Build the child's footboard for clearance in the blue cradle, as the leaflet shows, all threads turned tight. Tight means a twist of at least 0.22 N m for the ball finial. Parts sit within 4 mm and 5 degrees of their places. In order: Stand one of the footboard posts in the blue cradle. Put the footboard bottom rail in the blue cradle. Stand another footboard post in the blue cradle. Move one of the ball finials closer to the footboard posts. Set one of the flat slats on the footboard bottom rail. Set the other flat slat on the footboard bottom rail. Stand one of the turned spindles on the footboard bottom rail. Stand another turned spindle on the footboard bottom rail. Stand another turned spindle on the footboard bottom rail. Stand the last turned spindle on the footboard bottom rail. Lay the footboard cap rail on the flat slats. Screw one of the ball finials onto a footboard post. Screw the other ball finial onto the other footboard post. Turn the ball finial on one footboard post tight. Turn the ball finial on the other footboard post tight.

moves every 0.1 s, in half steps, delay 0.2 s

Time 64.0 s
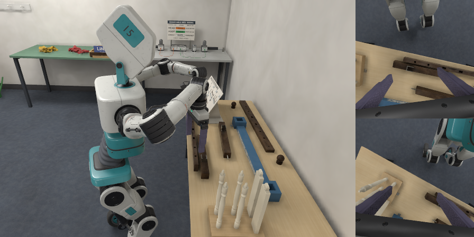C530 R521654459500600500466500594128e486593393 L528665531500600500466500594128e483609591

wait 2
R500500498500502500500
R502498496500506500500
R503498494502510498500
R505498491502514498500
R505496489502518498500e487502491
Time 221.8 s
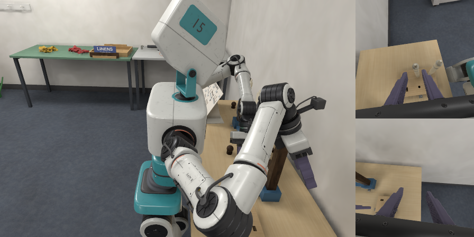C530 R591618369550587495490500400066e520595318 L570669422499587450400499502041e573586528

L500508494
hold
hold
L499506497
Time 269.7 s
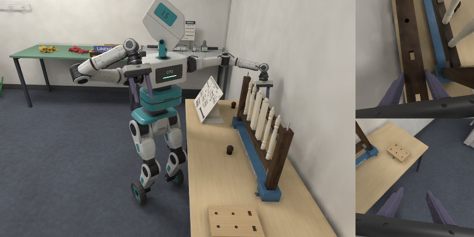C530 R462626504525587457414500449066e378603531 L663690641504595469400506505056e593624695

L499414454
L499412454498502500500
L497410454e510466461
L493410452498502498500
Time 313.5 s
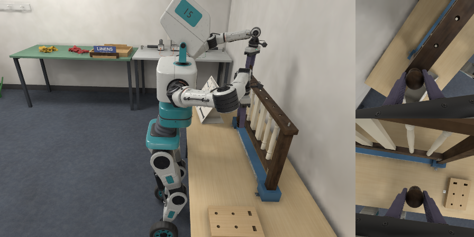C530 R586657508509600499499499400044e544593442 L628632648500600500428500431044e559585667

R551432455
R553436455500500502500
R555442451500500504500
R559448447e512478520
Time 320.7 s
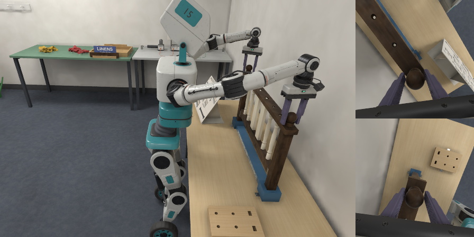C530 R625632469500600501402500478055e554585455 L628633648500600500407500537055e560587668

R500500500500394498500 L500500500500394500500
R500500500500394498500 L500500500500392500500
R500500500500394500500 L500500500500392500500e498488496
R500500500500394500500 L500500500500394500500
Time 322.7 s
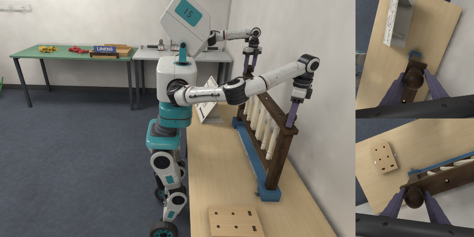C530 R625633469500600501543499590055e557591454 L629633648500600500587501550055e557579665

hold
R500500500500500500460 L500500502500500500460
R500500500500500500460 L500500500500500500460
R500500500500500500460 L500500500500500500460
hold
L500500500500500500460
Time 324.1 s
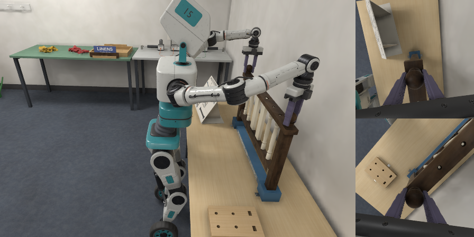C530 R626632469500600501588499548044e556591454 L628633648499600500600501490044e557580665

R498500500500608502500 L500500500498608500500
R498500500500608504500 L502500500500608500500e500504502
R498500500500608504500 L500500500498608498500
R498500500502608504500 L500500500498606500500
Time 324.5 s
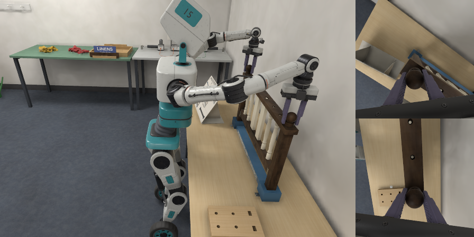C530 R626633469501600501595499468044e555589454 L628633648499600500560501420044e558583666

R498498500502608502500 L502500498498606500500
R498498500502608502500 L502500498498608500500
R498498502502608502500e498490504 L500500498498608500500
R500498502502606502500 L498500498498608500500
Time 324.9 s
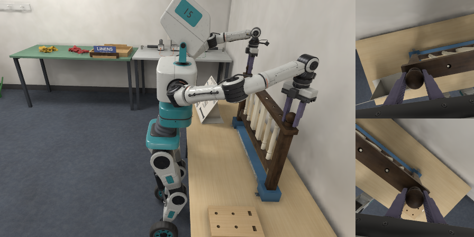C530 R626633469501600500540499408044e555588454 L628633648499600501482501402044e559584667

R500498502502606502500 L498500498498608500500
R498498502502608500500 L500500498498608502500e502502498
R498498502502608500500 L500500498498608502500
R500498500502608500500 L500500498498608502500
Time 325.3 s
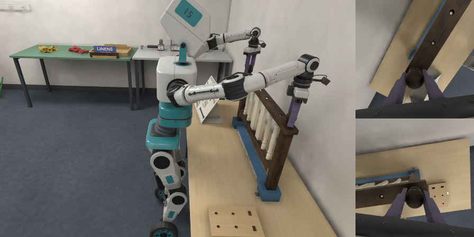C530 R626633469500600500460500409044e555587455 L628633648500600501415501447044e559586668

R502498502502608500500e496490504 L498500500498608502500
R500498502500608500500 L498500500500608502500
R500498500500608500500 L498500500500608502500
R500498498500604500500 L500500500500602502500
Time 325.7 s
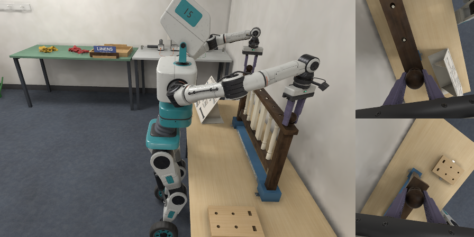C530 R625633469500600501405500469044e554585455 L629633648500600500404500528044e559587668

R500498500500598500500 L500500502500592500500e504496498
R498498500500572500500 L498500502500568500500
R498498500500534500500 L498500500500532500500
hold
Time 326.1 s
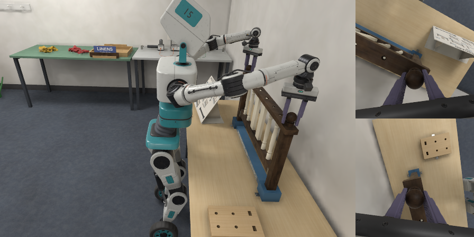C530 R626633469500600501411500546044e554584455 L629633648500600500451500587044e560588668

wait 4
R498496500
hold
hold
R500496500500500502511 L500500502500500500511
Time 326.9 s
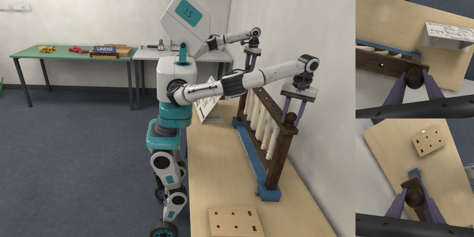C530 R625633469501600501419500559044e553584455 L628633648500600500464500593044e560588668

hold
hold
hold
hold
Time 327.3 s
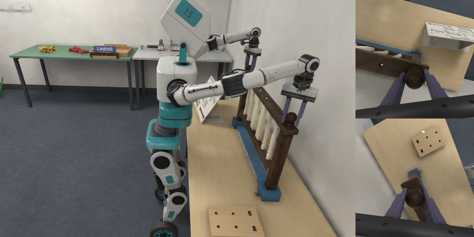C530 R626633469500600501419500559046e554584456 L629633648500600500464500593055e560588668

hold
R500502500500492500500 L500500500500492500500
R498500500500454500500 L500498500500454500500
R498500500500414500500 L500498500500414500500
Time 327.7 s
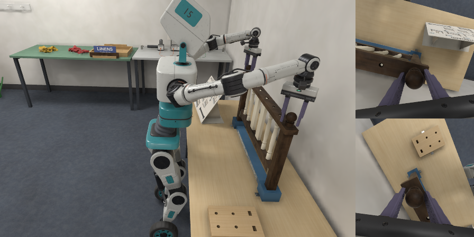C530 R625632469500600501418499558055e554583456 L629633648500600500463500593055e560588668

R500502500500398498500 L500500500502398500500
R500502500500394498500 L500500500502396500500
R500500500500394500500e500504500 L500498498500394500500
R500500500500394500500 L500500500500394500500
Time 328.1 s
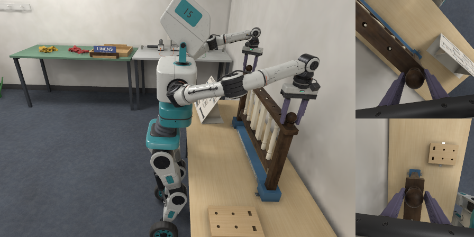C530 R625632469500600501400500497055e554585455 L628633648499600501415499552055e560588668

R502500500500394500500 L500500500500394500500e496490498
R500500500500394498500 L500500500500394500500
R500498500502394498500 L500500500500396500500
R500500500500394500500 L500500500500396498500
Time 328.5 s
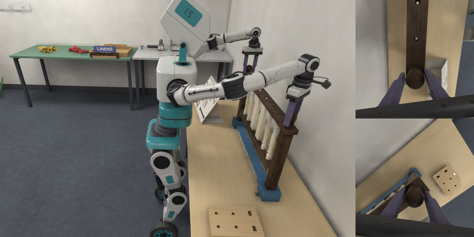C530 R625632469500600501434500425055e555586455 L628633648499600500404499473055e560586667

R500502500500394500500 L500500500500394498500
R500500502500392498500e502498500 L500500500500394500500
R500498500500394498500 L500500500500394500500e500486494
R500498500500394500500 L500500500500394500500
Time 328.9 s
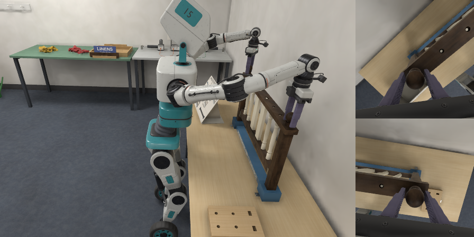C530 R625632469500600501510501400055e555588455 L628633648500600500453500412055e559585667

R500502500502394500500 L500498500500394500500
R500502500502394498500 L500500500500396500500
R500500498500394498500 L500500500502396500500
R500498500500394500500 L498500500500394500500
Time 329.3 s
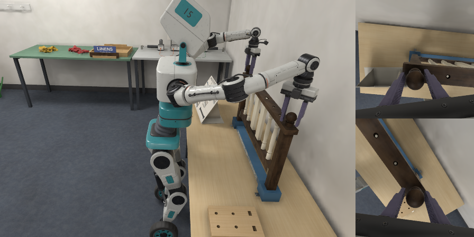C530 R625632470500600501579501439055e556588454 L629633648500600500532500405055e558583667

R500500500500394500500 L500500500500394500500e496488494
R500500500500394498500 L500500500500394500500
R500500500500394498500e498500498 L500498498500394500500
R500500500500394500500 L500500500500394500500
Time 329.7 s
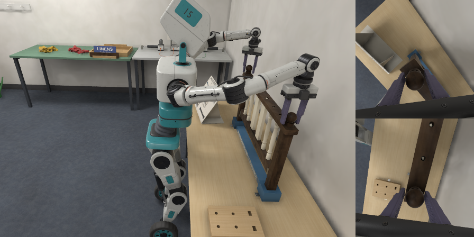C530 R625632469500600501599500517055e556590454 L628633648500600500591500459055e558582666

R500500500500392500500 L500502502500394500500
R500502500500400500500 L500500500500402500500
R500500500500440500500 L500498498500440500500
R500500500500480500500
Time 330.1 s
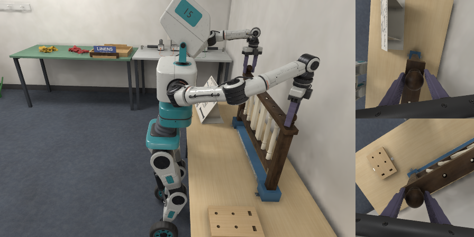C530 R625632469500600501555499583055e556591454 L628633648500600500593500538055e557580665

R500500500
hold
hold
hold
hold
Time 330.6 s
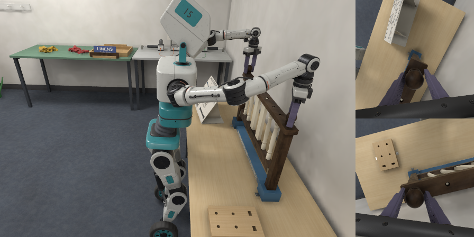C530 R625632469500600501540499592055e557591454 L628633648500600500585500553055e557579665

R500502500
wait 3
R500500500500500500460 L500500500500500500460
R500500500500500500460 L500500500500500500460
R500500500500500500460 L500500500500500500460
hold
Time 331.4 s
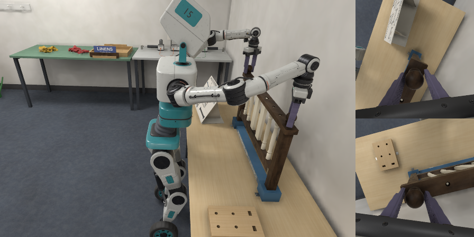C530 R625632469500600501540499592055e557591454 L628633648500600500585500552055e557579665

R500500500500500500490
R500500500500500500490 L500500500500500500460
R500500500500500500490 L500500500500500500490
L500500500500500500490
R500500500500524500500 L500500500500524500490
R500500500500568500500 L500500500500568500500
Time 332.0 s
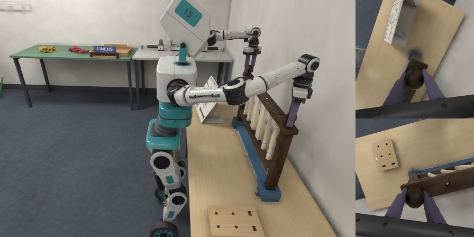C530 R625632469500600501540499592044e557591454 L628633648500600500585500552044e557579665

R500500500500598500500 L500500500500598500500
R500500500500608502500e496490502 L500500500500606500500e504504500
R500500498500608502500 L500500500500608500500
R498500498498608502500 L500500500500608500500
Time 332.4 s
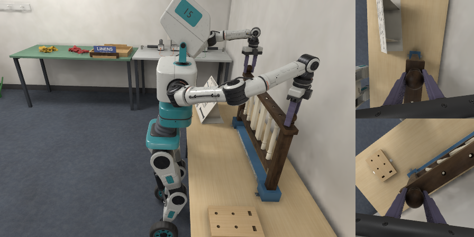C530 R625632470500600501576499566044e556591454 L628633648500600500599500510044e557580666

R498500498498608502500 L500500500500608500500
R498500500500608504500 L500500500500608500500
R498500500500608504500 L500500500500608500500
R498500500500608504500 L500500500500606500500
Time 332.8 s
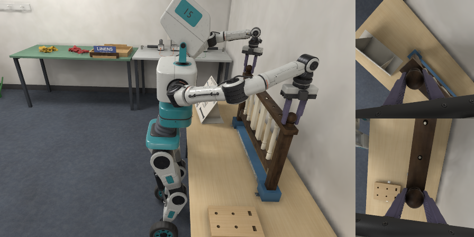C530 R626632469501600501599499488044e555590454 L628633648500600500575500433044e558582666

R498500500502608504500e498490504 L500500500500606500500e502502500
R498498500502608502500 L500500500500608500500
R498498500502608502500 L500500500500608500500
R498498502502608502500 L502500500498608500500
